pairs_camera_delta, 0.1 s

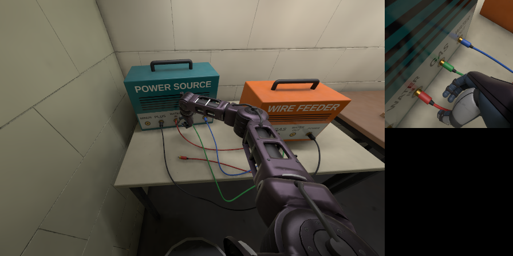R -66 -26 719, -67 41 62, 74 27 62, 22, tips 12 22 104, 20 57 105, 5 57 106, -8 34 54, -18 33 48. Base. Head -24 43. Camera 1363, 0 -73 -68

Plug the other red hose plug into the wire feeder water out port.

position x=+10 y=+22 z=-25 rotation rx=+1.2 ry=-4.9 rz=-14.4 grip=-1 thumb thumb_x=+0 thumb_y=+0 thumb_z=+0 index index_x=-1 index_y=+0 index_z=+0 middle middle_x=+0 middle_y=+1 middle_z=+0 ring ring_x=+0 ring_y=+0 ring_z=+1 little little_x=+1 little_y=+0 little_z=+1 | base forward=+0 left=+0 turn_left=+0.0 | head pan=+0.0 tilt=+0.1
